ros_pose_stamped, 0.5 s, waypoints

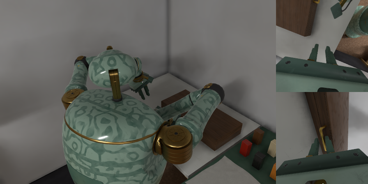R 458 -80 54, 73 -27 -63, 59 -23 78, 22. L 442 130 180, 21 -15 -97, -93 28 -25, 25. Base. Camera -436 -487 923, 66 50 -56, 56 -82 -7
right_pose: {position: {x: 0.4579, y: -0.0797, z: 0.0536}, orientation: {x: 0.744, y: 0.512, z: 0.247, w: 0.351}}
right_gripper: {position: 0.0218}
left_pose: {position: {x: 0.4417, y: 0.1299, z: 0.1799}, orientation: {x: -0.587, y: 0.799, z: -0.124, w: 0.043}}
left_gripper: {position: 0.0248}
base: {forward: 0.0000, left: 0.0000, turn_left: 0.000}

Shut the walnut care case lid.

right_pose: {position: {x: 0.4440, y: -0.0771, z: 0.0786}, orientation: {x: 0.746, y: 0.510, z: 0.247, w: 0.350}}
right_gripper: {position: 0.0288}
left_pose: {position: {x: 0.4428, y: 0.1300, z: 0.1801}, orientation: {x: -0.587, y: 0.799, z: -0.124, w: 0.043}}
base: {forward: 0.0001, left: -0.0001, turn_left: 0.001}
